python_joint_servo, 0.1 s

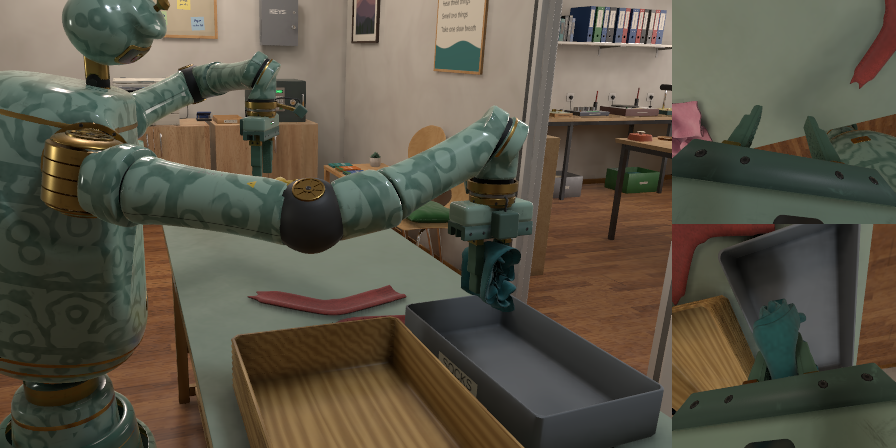R joints 92 37 -56 57 118 -140 -25, 633 -381 149, 1 -5 -100, 100 2 1, 25. L joints 123 51 -92 121 148 -118 81, 420 205 211, 1 0 -100, -50 -87 -1, 60. Torso joints 247. Base. Camera 162 -1093 469, 30 91 -28, 95 -31 2
right.servo_j([1.604, 0.646, -0.969, 0.994, 2.055, -2.443, -0.430])
right.gripper.move(0.025)
left.servo_j([2.144, 0.889, -1.602, 2.114, 2.585, -2.055, 1.410])
left.gripper.move(0.060)
torso.move(0.247)
base.move(0.000, 0.000, 0.000)

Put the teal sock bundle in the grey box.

right.servo_j([1.574, 0.630, -0.931, 0.920, 1.919, -2.367, -0.561])
right.gripper.move(0.024)
